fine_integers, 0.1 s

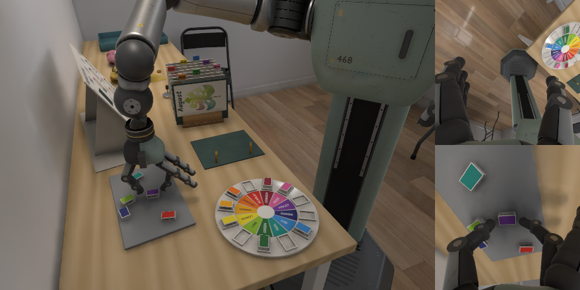R 544 -360 39, 1 0 -100, -68 73 -1, 39, tips 0 -30 145, 23 102 129, 0 27 147, -23 102 129. L 443 199 319, 0 0 -100, 0 -100 0, 126, tips 0 76 145, 23 -74 147, 0 -74 147, -23 -74 147. Base. Camera 886 87 515, -68 -48 -56, -56 83 -3
54431,-35989,3878,-11496,29115,-32,3897,0,-2976,14495,2303,10230,12916,0,2690,14691,-2303,10226,12941,44277,19893,31924,-31410,-11,37,12610,0,7574,14486,2303,-7404,14655,0,-7404,14655,-2303,-7404,14655,0,0,0

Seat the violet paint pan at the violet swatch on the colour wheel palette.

54423,-35951,2970,-11498,29113,-23,2956,0,-2476,14495,2303,10201,12931,0,2090,14691,-2303,10216,12955,44287,19871,31925,-31415,-12,23,12610,0,7574,14486,2303,-7404,14655,0,-7404,14655,-2303,-7404,14655,0,9,0
